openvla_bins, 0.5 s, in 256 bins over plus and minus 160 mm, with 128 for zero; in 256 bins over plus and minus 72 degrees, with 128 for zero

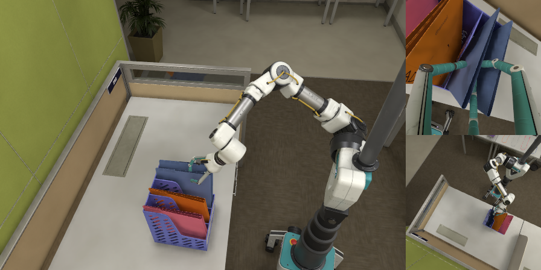R -40 180 1347, -53 42 74, 24 -76 61, 31, tips 0 -23 199, 19 11 200, -18 11 199. Base. Camera 1452, -4 -67 -74

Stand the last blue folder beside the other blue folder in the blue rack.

145 112 110 128 128 128 46 128 128 128 128 128 128 128 128 128 128 128 128
